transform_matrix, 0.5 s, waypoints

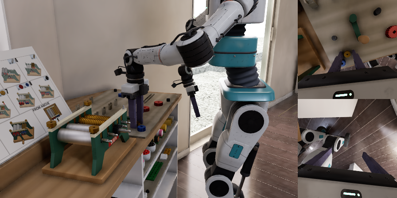R 163 -278 616, -30 14 -94, 4 -99 -16, 128. L 413 273 767, 0 0 -100, -34 -94 0, 39. Base. Camera 215 1255 1175, 14 -94 -30, -99 -14 -2
right matrix: 0.953 0.043 -0.300 0.163 0.090 -0.985 0.145 -0.278 -0.289 -0.165 -0.943 0.616; gripper: 0.128
left matrix: 0.941 -0.339 0.002 0.413 -0.339 -0.941 -0.002 0.273 0.003 0.001 -1.000 0.767; gripper: 0.039
base: 0.000 0.000 0.000

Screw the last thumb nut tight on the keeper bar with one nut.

left matrix: 0.941 -0.339 0.004 0.413 -0.339 -0.941 -0.002 0.272 0.005 0.001 -1.000 0.780; gripper: 0.000
